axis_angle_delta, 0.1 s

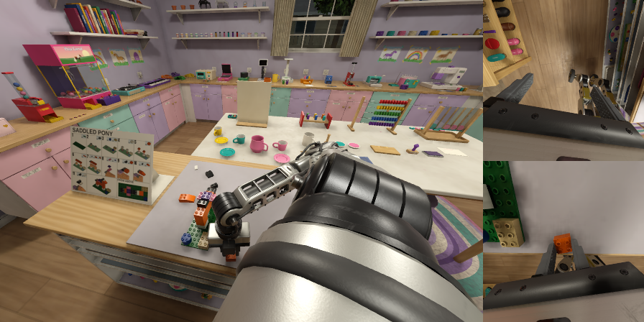R 242 -261 40, 0 0 -100, -83 -56 0, 29. L 351 395 377, 0 0 -100, 0 -100 0, 110. Base. Head -58 36. Camera 86 -74 561, 43 -69 -59, -85 -53 0

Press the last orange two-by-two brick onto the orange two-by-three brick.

right position: 0.0 0.0 -0.1; rotation: -0.63 -0.01 -0.78 0.1
left position: 0.0 0.0 0.0
base: 0.0 0.0 0.0
head: 0.1 0.0
